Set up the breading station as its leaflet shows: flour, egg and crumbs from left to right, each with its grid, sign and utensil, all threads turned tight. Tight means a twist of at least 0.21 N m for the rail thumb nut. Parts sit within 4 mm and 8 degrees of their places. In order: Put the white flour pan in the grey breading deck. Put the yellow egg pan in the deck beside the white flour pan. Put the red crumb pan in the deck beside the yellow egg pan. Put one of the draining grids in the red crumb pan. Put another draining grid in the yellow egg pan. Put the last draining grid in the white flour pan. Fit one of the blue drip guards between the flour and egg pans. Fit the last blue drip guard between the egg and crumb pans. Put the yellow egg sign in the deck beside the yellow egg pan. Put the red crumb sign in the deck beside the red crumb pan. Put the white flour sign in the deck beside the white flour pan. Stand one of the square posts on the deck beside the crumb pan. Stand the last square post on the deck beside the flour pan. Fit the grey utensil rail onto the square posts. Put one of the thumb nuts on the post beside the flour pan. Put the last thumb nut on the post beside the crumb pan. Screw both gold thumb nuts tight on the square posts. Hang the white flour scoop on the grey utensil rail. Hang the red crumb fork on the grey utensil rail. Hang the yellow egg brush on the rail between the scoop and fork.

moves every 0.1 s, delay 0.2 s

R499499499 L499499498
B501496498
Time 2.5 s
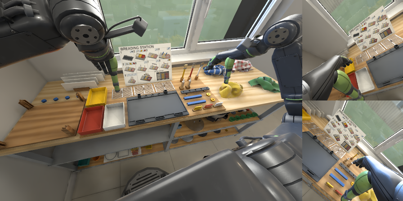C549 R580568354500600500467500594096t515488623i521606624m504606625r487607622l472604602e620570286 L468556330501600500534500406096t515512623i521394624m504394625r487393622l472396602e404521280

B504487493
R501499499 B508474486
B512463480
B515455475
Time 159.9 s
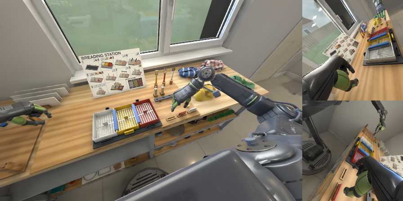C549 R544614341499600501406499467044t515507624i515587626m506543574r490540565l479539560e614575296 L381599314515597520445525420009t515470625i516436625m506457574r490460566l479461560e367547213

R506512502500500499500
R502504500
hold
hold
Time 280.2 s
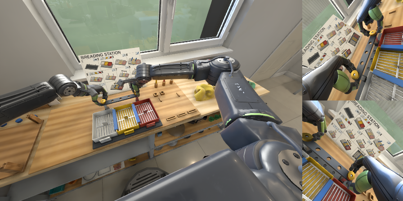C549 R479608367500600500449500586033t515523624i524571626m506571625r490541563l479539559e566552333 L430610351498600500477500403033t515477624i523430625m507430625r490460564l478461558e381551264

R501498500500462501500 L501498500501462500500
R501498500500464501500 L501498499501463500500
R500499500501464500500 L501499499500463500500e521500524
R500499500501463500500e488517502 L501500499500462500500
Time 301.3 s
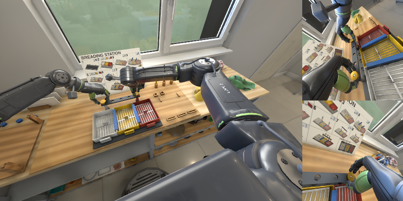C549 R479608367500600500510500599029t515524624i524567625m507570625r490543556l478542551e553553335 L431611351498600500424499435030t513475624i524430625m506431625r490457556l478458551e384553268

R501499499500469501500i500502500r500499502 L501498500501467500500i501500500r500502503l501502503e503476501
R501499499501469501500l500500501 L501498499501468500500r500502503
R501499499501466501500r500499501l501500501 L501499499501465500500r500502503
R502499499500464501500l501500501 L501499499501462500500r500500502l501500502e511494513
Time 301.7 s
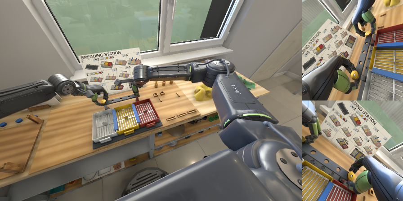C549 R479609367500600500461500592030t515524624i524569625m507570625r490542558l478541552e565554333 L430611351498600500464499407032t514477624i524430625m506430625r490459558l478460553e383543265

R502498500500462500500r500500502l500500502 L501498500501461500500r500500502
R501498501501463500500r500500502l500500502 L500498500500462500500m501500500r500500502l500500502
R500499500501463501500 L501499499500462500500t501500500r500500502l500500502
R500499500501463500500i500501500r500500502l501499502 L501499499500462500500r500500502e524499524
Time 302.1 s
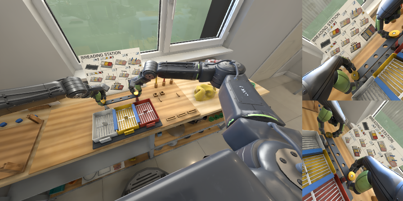C549 R479609367500600500419500559031t515524624i524569625m507570625r490541559l478541553e572554332 L431611351499600500518501402032t514477624i524430625m506430625r490460562l479461556e387540270

R500499500501460500500t500499500r500499503l501498503e483522502 L501499499500459500500r500500502l500500502
R500499499501457500500r500498503e472532502 L501499499500457500500r500500502
R501501498500453500500r500499503l500499502e459528503 L501500499500454500500l500500502
R501501499500449499500l500500502 L501501498500449500500
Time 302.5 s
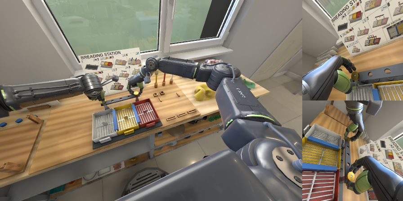C549 R479608368500600501400500505031t515524624i524570625m507570625r490541562l479539556e569560332 L431610351499600500569501428032t515477624i524430625m507430625r490460564l479461558e396540279

R500500498501452499500r500500502 L501500498499451500500
R499498497501470500500r500500501 L501500498499471500500
hold
L501499497500499500500
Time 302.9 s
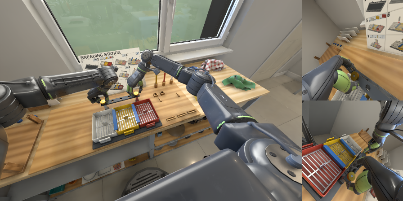C549 R479609367499600500421499438032t515523624i524570625m507570625r490540565l478539559e549566333 L431611351499600501600501492032t515477624i524430625m507430625r490460566l478461560e411545289

hold
hold
hold
hold
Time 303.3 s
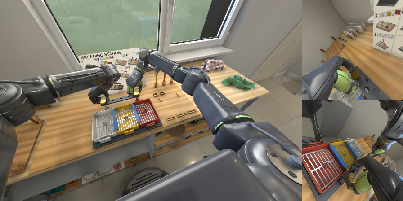C549 R479609367499600500427499431032t515523624i524570625m507570625r490540566l478539559e547565333 L431611351499600500600501500032t515477624i524430625m507430625r490460566l478461560e413546290

R499499499 L499499499
R499499499 L499499499
hold
R500499499
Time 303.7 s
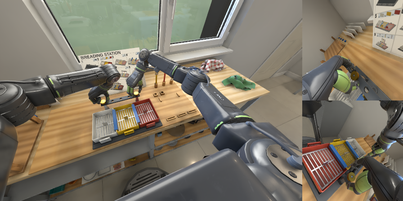C549 R479609367499600500427499431032t515523624i524570625m507570625r490540566l478539559e546565333 L431611351499600500600501500032t515477624i524430625m507430625r490460566l478461560e413546290

hold
Rt500502500i500498500m500499500 Lt500498500i500502500m500502500
Rt500504500i500496500m500496500 Lt500495500i500505500m500505500
Rt500504500i500496500
Rt500504500i500495500m500496500 Lt500495500i500505500m500505500
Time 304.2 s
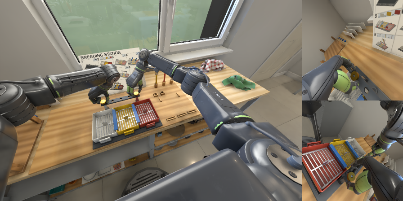C549 R479609367499600500427499431030t515524624i524569625m507570625r490540566l478539559e546565333 L431611351499600500600501500029t515476624i524431625m507431625r490460566l478461560e413546290

Rt500501500i500496500m500499500 Lt500501500i500501500m500505500
Rt500499500i500495500m500501500 Lt500496499i499502499m500502499
Rt500504499i500499499m500498499 Lt501489497i499504498m499503498r500499498l501499498
Rt501511498i499497499m500496499r500501498l501501498 Lt501486497i499505499m499503498r500500497
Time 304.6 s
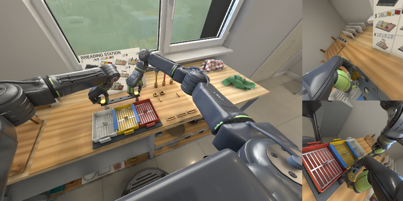C549 R479609367499600500427499431024t515526624i524564626m507567625r490540566l478539559e546565333 L431611351499600500600501500024t515475625i524435626m507436626r490460566l478461560e413546290

Rr500500497 Lt501489497r500500497l501500497
R500498499500516500500t501508498r500500497l501501497 L500499499500516500500m500504499r500500497l500500498
R500498499500538500500t500508498i499495499m499495499r500500497 L499499499500538500500i499506498m500505498r500500497l500500498e475488485
R501498498500548500500t501509497m499494498r500500497l500500498 L498499498500548500500r500500497l500500498
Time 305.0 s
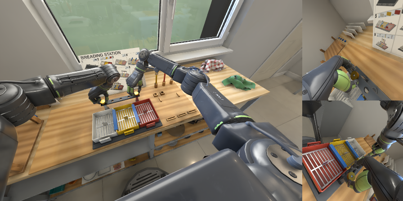C549 R479609367499600500425500433022t515529624i524564625m507567625r490540563l479540557e546565333 L431611351499600500600501497022t515472624i524434626m506435625r490460563l479460557e413546290

R501498497500548501500t501511497i499494498m499493498r500500497l500500498 L499499498500548500500t500488497i499506498r500500497l501499498
R500498498499546501500t501513497i499494498r500500497l500500498 L499499499500546500500t500486496i499507498m500505498l501499498e469493475
R499498498499544501500r500501497l500501498 L499499500500544500500r500499498l500499498
R499498498500543501500m500493497l500501498 L499499500500543499500l500500498
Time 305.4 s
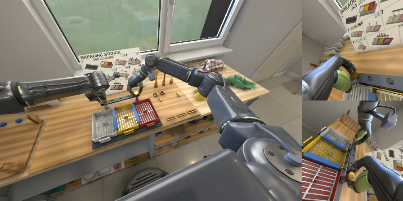C549 R479609367500600501400500496022t515529624i523564625m506566625r490540560l479540554e564568332 L431611351498600500575501433022t516472624i523435625m506436625r490460559l479460554e399541282

R499498498500543501500r500501498l500501498 L498499499500543499500r499499498l500500498e476500475
R499499499499542500500 L498499499500542500500
R500498499499541500500 L499499499499541500500e487498484
R500498499500536500500r500501499l500501499 L500499499499536499500r500498499l500499499
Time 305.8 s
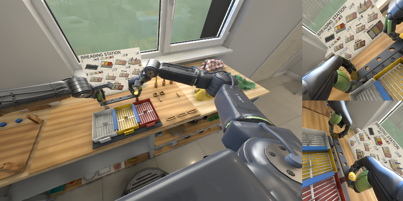C549 R479609367500600501418499558021t515529624i523564625m506566625r490541557l478541552e572566330 L431611351498600500519500402021t516472624i524435625m506436625r490459557l479459552e388540272

R499498500500533500500 L499499499500532499500e495502494
R500499499500532500500 L499499499500531499500
R500499499500531500500 L499499499499531499500
R500499499499531500500 L500499499499532499500t499487496i499508498e498532502
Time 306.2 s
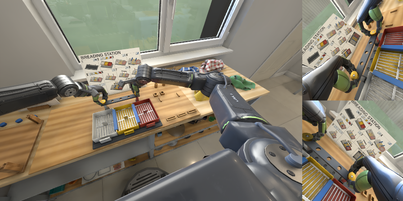C549 R479609368499600501460499591021t515529624i523563625m506566625r490542556l478542551e566566331 L430611351498600500466499406021t516472624i524435625m506436625r490457556l478458551e384540266

R500499500499532499500e483500502 L500498499500532499500e501541504
R499499500500536499500 L499498499500536499500e508542510
R499498500500543499500 L499498499500543500500e520538522
R500499499499548500500 L499499499500549500500
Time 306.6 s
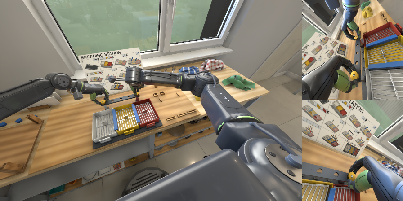C549 R479609368499600500506500600021t515529624i523563625m506566625r490542556l478542551e556567333 L430611351499600500427499432021t515472624i524435625m506436625r490457556l478458551e383551266

R501499499499551500500e453487497 L499500498500552500500
R501499499500543499500e461475498 L500499498500543500500
R500498499500523499500 L500498498499523500500t498489498i499510498
R500498499500506500500 L500498498499507501500
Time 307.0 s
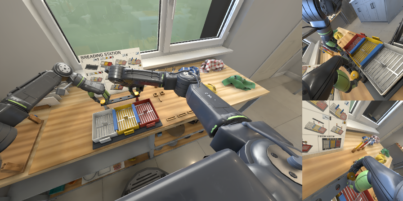C549 R479609368499600500570500571021t515529624i523563625m506566625r490542556l478542551e538566332 L430611351499600501400500497021t515471623i524434625m506436625r490457556l478458551e394562277

hold
hold
Lt501488497
hold
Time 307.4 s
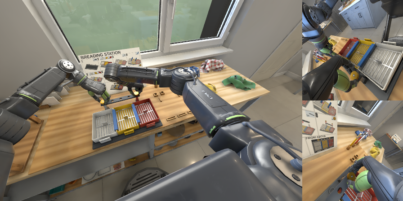C549 R479609368500600501578500562021t515529624i523563625m506566625r490542556l478542551e532562332 L430611351500600500400500509021t514471624i524434626m506435625r490457556l478458551e400561282

R501498498
hold
hold
R501497499500491500500t502510497i499496498m500495498r500501500e505488503 L499499498501491501500t501491497i499507497m500505498
R501497498500481500500t501504499i500498499m500498499e517479505 L500499499501480501500t500496499i500503499m500502499
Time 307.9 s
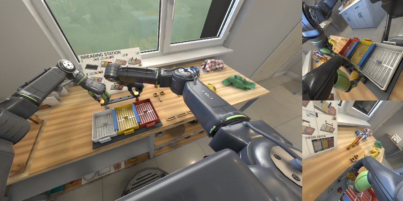C549 R479609367500600501578500563021t515529624i523563625m506566625r490542556l478542551e533562332 L430611351500600500400500509021t514471624i524434626m506435625r490457556l478458551e401561282

R501497498500468500500t499499500i500501500m500501500r500499500e528478506 L499499499500466501500t500501500i500499500m500499500
R501498498500457500500t498497500i500503500m500503500r500499500 L500498499500456501500t501503500i500496500m500497500
R502499498500454500500t498496500i500504500m500505500 L501498499501453501500t501505500i499495500m500496500
R502499498500456501500 L501499499501455500500t501504500
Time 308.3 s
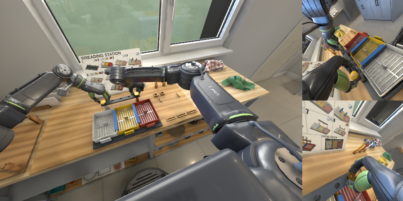C549 R479610368500600500551500586024t516527624i524565625m506567625r490542556l478542551e540556334 L430613351498600499404498473024t512472624i524433626m506433625r490457556l478458551e393562276

R501498498500459501500m500500501 L501498500501458500500
R501499499500462501500m500498500 L501499500501461500500
R501499499500463501500 L502499499501462500500r500501502l500501501e495497494
R501499499501461501500t500499500i500501500e528499496 L502499499501461500500r500502504l500501503e500514498
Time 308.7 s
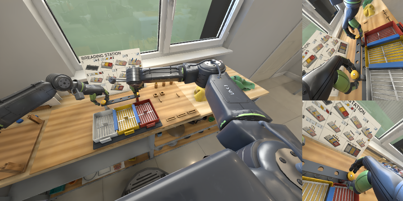C549 R479609367500600500488500599031t515524624i524569625m506570625r490542556l478542551e557555334 L430612351498600500440498420032t514476624i523429626m506430625r490457556l478458551e383559266

R501498499501458501500r500500502l500499501 L501498499501458500500t501500500i500501500r500501503l501502506e506525504
R501497500500459501500 L500497500501457500500r500501506
R501499500500462501500l500500501 L500499500501460500500
R501499500501464501500l500500501 L501499500501463500500r500500503l500500502
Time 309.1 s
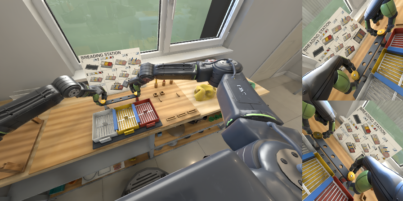C549 R479609367500600500434500575031t515523624i524570625m506570625r490542557l478542551e569553332 L430611351499600500495500400032t514476624i523429626m506430625r490459559l479460555e382562264

R501500500501464500500 L501500499500463500500r500500502l500500502
R501500500501464500500 L501500499500463501500r500500502e522498525
R500499500500468501500 L501500499500468501500l500500502
R500499499500481501500 L501499499500482501500r500501501
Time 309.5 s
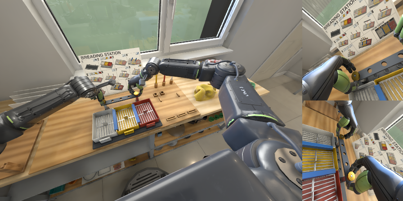C549 R479609367500600501404500529031t515523624i524570625m506569625r490542558l478541552e572555332 L430611351499600501550501413032t515476624i523430626m506430625r490459564l478461558e388565271

L501500498499494500500
hold
hold
hold
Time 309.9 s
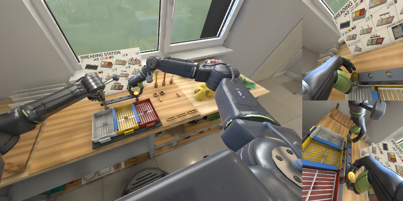C549 R479609367499600500400499506031t515523624i524570625m506569625r490542558l478541552e569558332 L431611351499600500568501427032t515476624i523430626m506430625r490460566l478461560e394564277

L500499499
R500500500
hold
Rr500499501l501500501
Rm500501500r500499504l501499503
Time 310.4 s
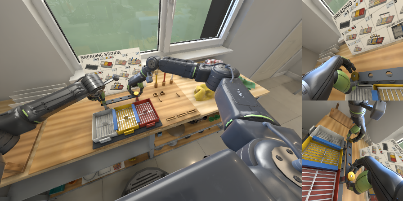C549 R479609367499600500400499506031t515523624i524570625m506569625r490542558l478541552e569558332 L431611351499600500568501427032t515476624i523430626m506430625r490460566l478461560e394564277

Rr500499504l500500503
Rt500503500i500499500m500499500r499499507l501498506 Lt500499500i500503500m500502500
R501499499t500505500i500496500m500496500 Lt500496500i500505500m500505500
Rt500505500r500500503 Li500505500
Rt500505500i500496500m500501500 Lt500496500i500506500m500505500
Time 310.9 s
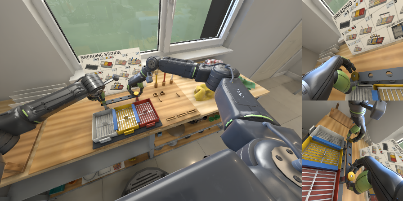C549 R479609367499600500400499506031t515524624i524570625m506570625r490540563l478540556e569558332 L431611351499600500568501427031t515476624i523430626m506430625r490460566l478461560e394564277

Rt500502500i500501500 Lt500502500i500506500m500505500
Rt501504499i499499500m500497500r500500499 Li500501500m500505500
Rt501509498i499496499m500494499r500500497l500500498 Lm500505500
Rt501507498m500495499l501500497 Lm500505500
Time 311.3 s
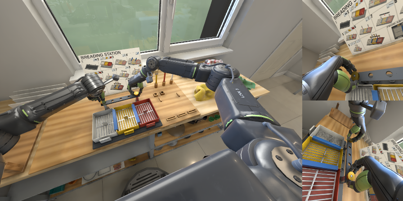C549 R479609367499600500400499506025t515528625i524567625m506569625r490540566l479539559e569558332 L431611351499600500568501427024t515475624i524436626m506437625r490460566l478461560e394564277

Rt501508498i500495499r500500497 Lt501494499i500505499m500501499
Rr500500497l501500497 Lt501491498i500506498m500501498r500499498l501500498
Rt501510497i499494498m500494498r500500497 Lr500500497
R500499498500511499500r500500497l500500498 L500499499500511500500t501491499i499505499m500503499r500500497l501500497e493496494
